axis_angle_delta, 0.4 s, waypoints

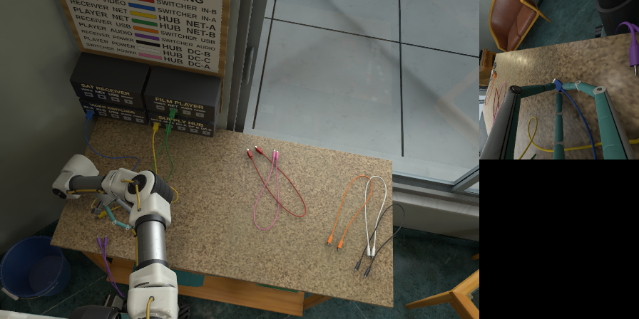R 416 -29 22, -32 -67 -67, 28 61 -74, 17, tips 0 -15 200, 13 7 199, -13 7 199. Base. Camera 22 -302 1419, 45 -3 -89, 11 -99 8

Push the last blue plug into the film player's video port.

position: -0.2 -0.2 -0.9; gripper: 1.8; thumb: 0.0 0.0 0.0; index: 0.0 0.1 0.0; middle: -0.1 0.1 0.1
base: 0.1 0.0 0.0
